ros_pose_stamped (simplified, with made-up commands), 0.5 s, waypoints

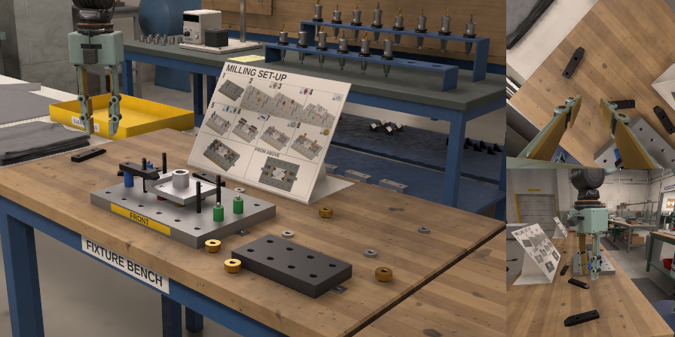R 893 396 972, -2 -1 -100, 59 -81 0, 48. Camera -124 -1056 1436, 70 63 -32, 67 -74 1
pose: {position: {x: 0.8931, y: 0.3955, z: 0.9718}, orientation: {x: 0.950, y: 0.311, z: -0.009, w: 0.004}}
gripper: {position: 0.0484}

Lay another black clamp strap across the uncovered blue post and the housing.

pose: {position: {x: 0.9280, y: 0.5062, z: 0.9368}, orientation: {x: 0.992, y: 0.123, z: 0.001, w: 0.001}}
